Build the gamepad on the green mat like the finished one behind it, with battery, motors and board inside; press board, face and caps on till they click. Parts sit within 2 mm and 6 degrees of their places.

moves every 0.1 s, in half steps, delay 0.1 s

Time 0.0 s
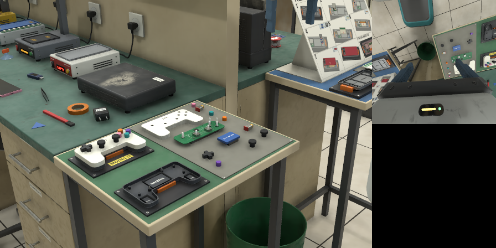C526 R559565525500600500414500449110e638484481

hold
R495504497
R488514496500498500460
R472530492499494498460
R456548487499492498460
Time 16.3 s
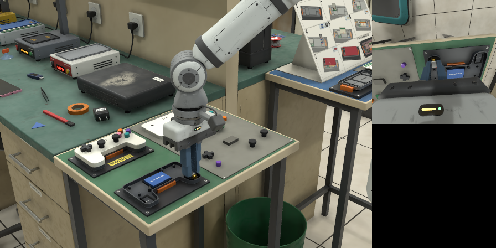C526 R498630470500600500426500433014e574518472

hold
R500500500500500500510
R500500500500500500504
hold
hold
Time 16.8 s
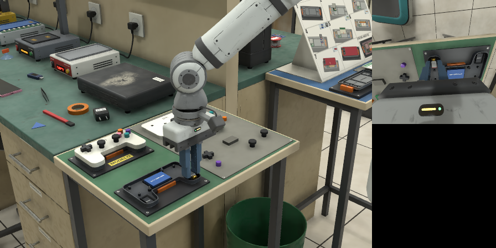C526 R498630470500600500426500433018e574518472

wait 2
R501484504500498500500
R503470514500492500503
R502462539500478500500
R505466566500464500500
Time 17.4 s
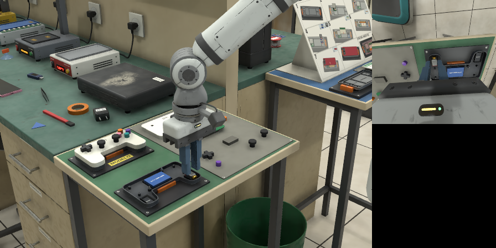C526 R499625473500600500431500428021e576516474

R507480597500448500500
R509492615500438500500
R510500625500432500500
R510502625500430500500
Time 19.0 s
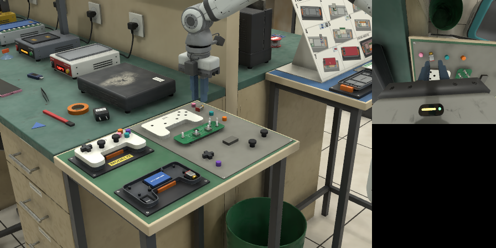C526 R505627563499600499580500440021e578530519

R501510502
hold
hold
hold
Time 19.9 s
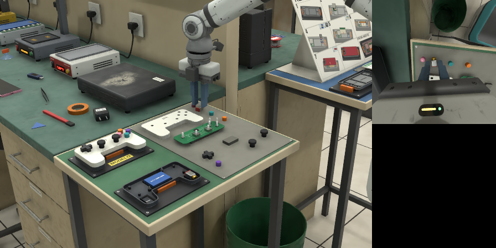C526 R505631563500600500580501441021e577532519

R502508499
R502504499
hold
R500500500500500500487
hold
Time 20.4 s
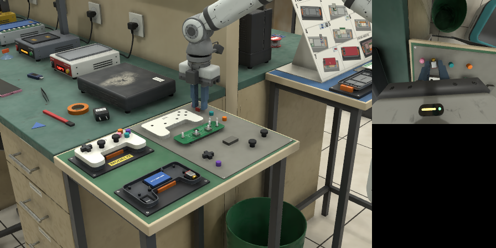C526 R505632563500600500580501441021e576532519

hold
hold
hold
hold
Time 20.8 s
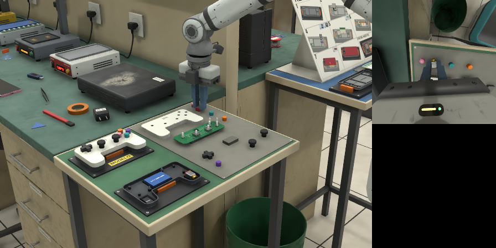C526 R505632563500600500580500441014e576532519

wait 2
R500482500
R498466494500502500500
R494448477500510500500
R489444453500520500500
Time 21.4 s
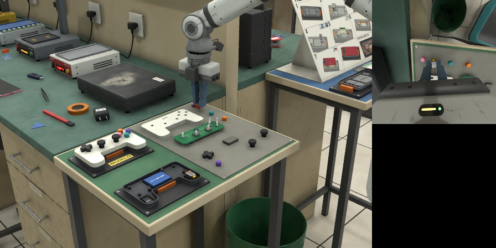C526 R505628562500600500580501440014e578529518

R480458420500534500500
R474480395500546500500
R469496382500552500500
R468498378498554501500
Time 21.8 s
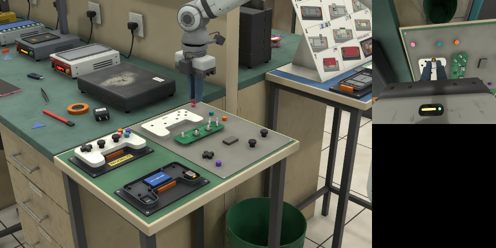C526 R501621545500600501561501421014e577523507

R468500378498556501500
R467500376500556500500
R467500376500556500500
R469498375498556501500
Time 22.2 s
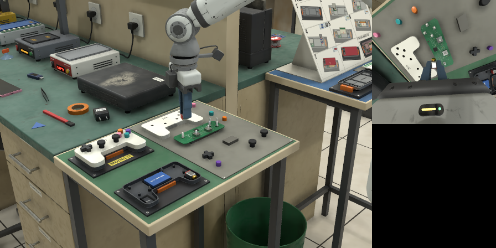C526 R494621519500600501525501403014e574521494

R470498377498556501500
R470500377500556500500
R467500376500556500500
R468500378498556501500
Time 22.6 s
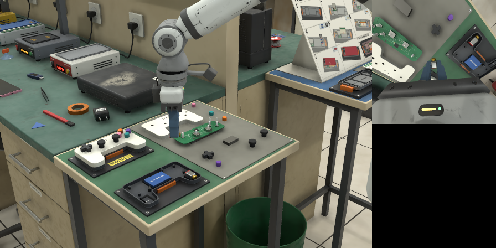C526 R487621493500600501485501401014e570523482

R468500378498556501500
R468500378498556501500
R468502378500554500500
R473506387500550500500
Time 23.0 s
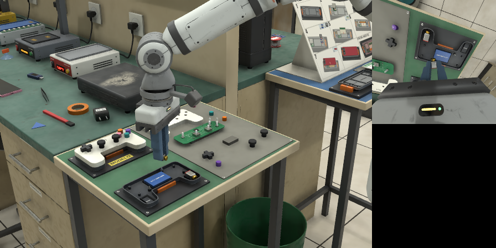C526 R481621467500600500447500415014e566529469

R478518408500542500500
R483528436498530501500
R491530467498516501500
R496524489
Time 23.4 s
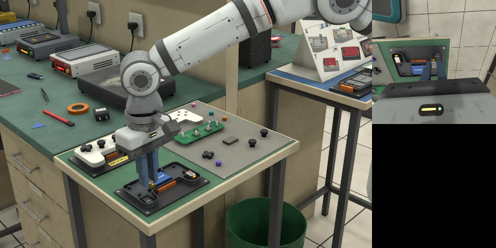C526 R476625450500600500427500432014e563536462

R500512500
R501506502
hold
hold
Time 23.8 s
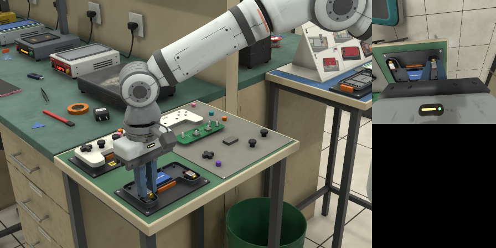C526 R476628449500600500426500433014e562536462

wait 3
R500504500
R500508500
R500510500
R500508500
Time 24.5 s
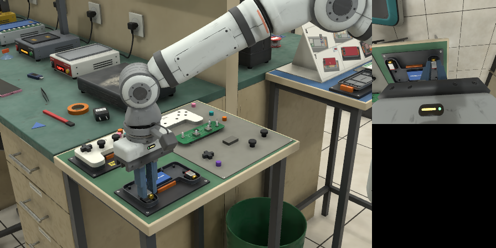C526 R476629449500600500426500432014e562537462

R500508500
R500508500
hold
hold
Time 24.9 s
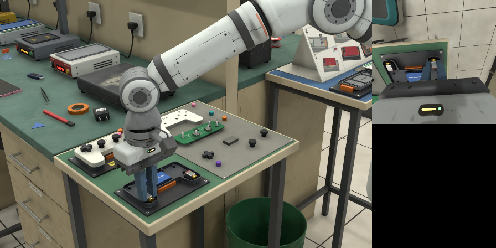C526 R476630449500600500426500432014e562538462

R500500500500500500510
R500500500500500500504
hold
hold
hold
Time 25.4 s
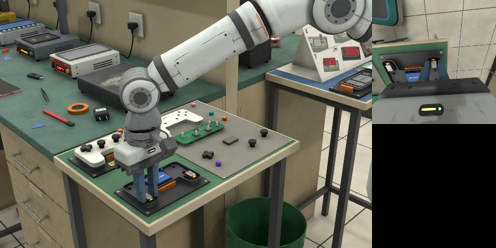C526 R476630450500600500426500432018e562538462

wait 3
R501486502
R503470509500500500540
R512456530500502500540
R525456555500502500540
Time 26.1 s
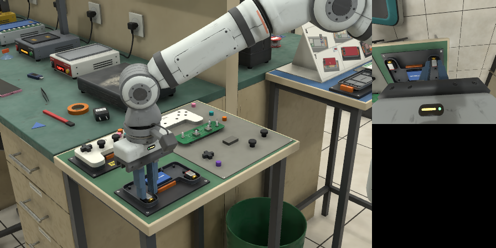C526 R477627451500600500426500432018e563534463

R536468583500500500540
R545486603500500500535
R547498615
R547500617
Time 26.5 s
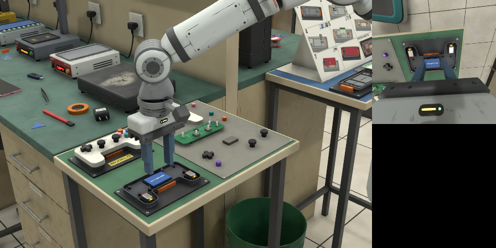C526 R485621472499600500426499433056e570523473

R549500616502502499500
R550500614
R549500615
R547498615
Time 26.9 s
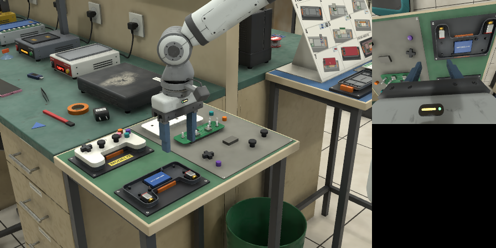C526 R494622493499600500425499434064e576517485

R546498613500502500500
R545500605
R536508583
R526514559
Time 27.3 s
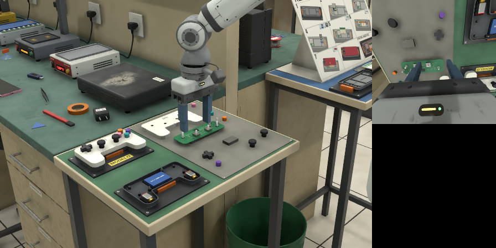C526 R504622516499600500424499434064e580514495

R512520530
R504518511
R500510500
hold
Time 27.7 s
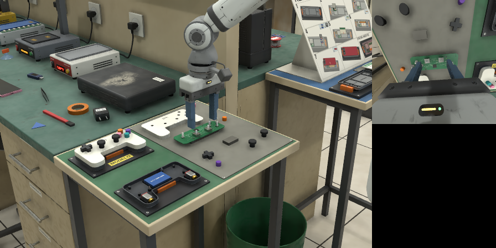C526 R506625522499600500425499434064e580516498

hold
R500500500
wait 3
R500510500
R500520500
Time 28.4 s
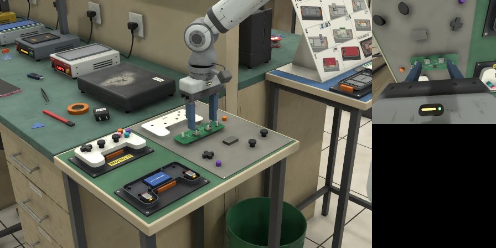C526 R506626522499600500424500434064e580516498

R502522499
R500518500
R500512500
R500508500
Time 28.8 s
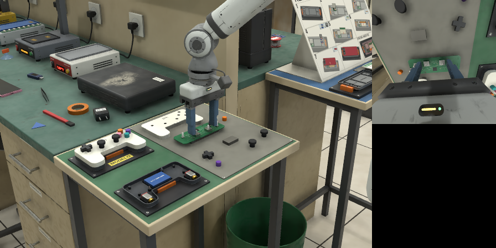C526 R506630522499600500424500434064e578518498

hold
hold
R500500500500500500483
hold
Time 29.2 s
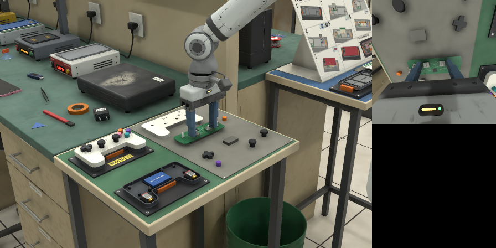C526 R506631522499600500424500434064e578518498

hold
hold
hold
hold
R498482494
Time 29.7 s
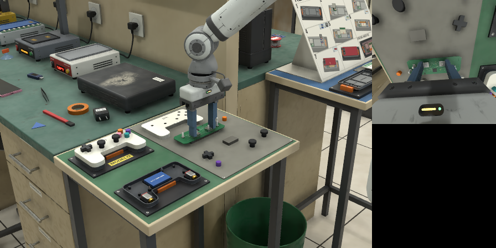C526 R506631522499600500424500434056e578518498

R494464483
R481456456
R467464427
R456480399
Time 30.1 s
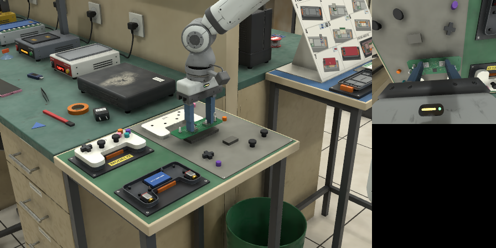C526 R502623513499600500425500434056e579515493

R450492382500498500500
R446500375
R446502375
R446500377
